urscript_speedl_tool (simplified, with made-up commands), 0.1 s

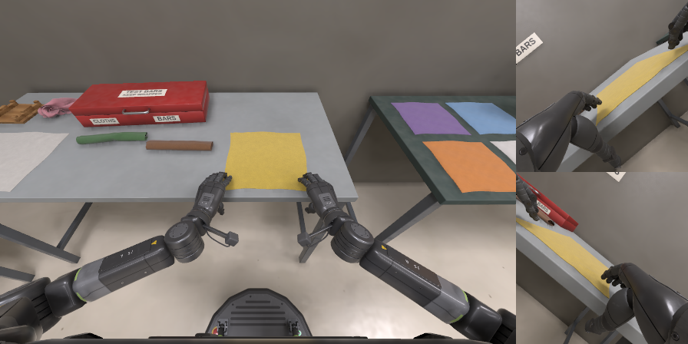R 155 537 349, -13 82 56, -17 -58 80, 85, tips 15 -3 124, 21 98 126, 4 97 125, -13 97 122, -28 95 107. L -109 536 348, 12 82 56, -17 57 -80, 96, tips 15 13 123, 21 -105 124, 4 -106 125, -13 -107 122, -28 -104 102. Base. Head 0 49. Camera 1396, 0 77 64, 100 0 0

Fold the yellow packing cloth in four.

right: speedl(in_tool([0.002, -0.025, 0.037, 0.00, 0.00, 0.00]), a=5)
right: rq_move(0)
right: set_thumb([0.000, 0.000, 0.000])
right: set_index([0.000, 0.000, 0.000])
right: set_middle([0.000, 0.000, 0.000])
right: set_ring([0.000, 0.000, 0.000])
right: set_little([-0.001, 0.011, -0.009])
left: speedl(in_tool([0.004, 0.025, 0.045, 0.00, 0.00, 0.00]), a=5)
left: rq_move(0)
left: set_thumb([0.000, 0.000, 0.000])
left: set_index([0.000, 0.000, 0.000])
left: set_middle([0.000, 0.000, 0.000])
left: set_ring([0.000, 0.000, 0.000])
left: set_little([0.000, 0.000, 0.000])
set_base([0.000, 0.000, 0.00])
set_head([0.00, 0.00])
